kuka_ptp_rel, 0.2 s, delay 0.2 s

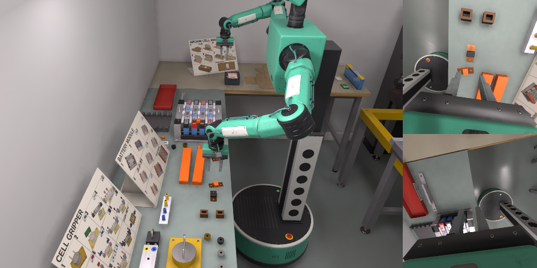R joints 53 103 -61 126 -88 80 116, 357 -505 351, -1 0 -100, -100 0 1, 26. L joints 63 78 -97 116 69 -63 -51, 415 429 147, 1 -1 -100, 100 -6 1, 41. Torso joints 866. Base. Camera 448 1534 1056, 2 -84 -55, -100 -3 1

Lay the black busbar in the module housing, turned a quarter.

R: PTP_REL {A1 -0.01, A2 0.15, A3 -0.07, A4 0.12, A5 0.00, A6 -0.14, A7 -0.01}
L: PTP_REL {A1 -0.27, A2 -1.38, A3 -2.48, A4 -2.31, A5 -0.89, A6 2.64, A7 0.66}
